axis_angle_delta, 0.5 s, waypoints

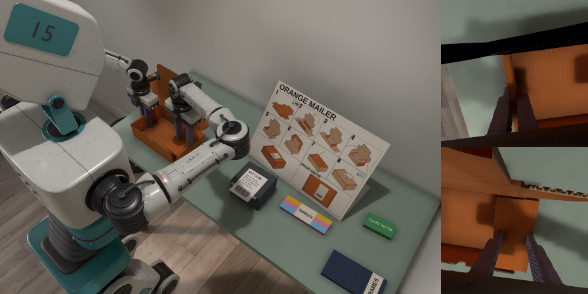R 443 14 84, 0 6 -100, 0 -100 -6, 44. L 441 231 22, -2 1 -100, 2 -100 -1, 9. Base. Camera -126 -687 1062, 48 44 -76, 67 -74 -1

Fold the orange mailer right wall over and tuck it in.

right position: -0.1 -0.5 -0.4; rotation: -1.00 -0.10 -0.02 4.3; gripper: 7.0
left position: 0.0 0.0 0.0; rotation: -0.40 -0.50 -0.77 0.7; gripper: 0.0
base: 0.0 0.0 0.0
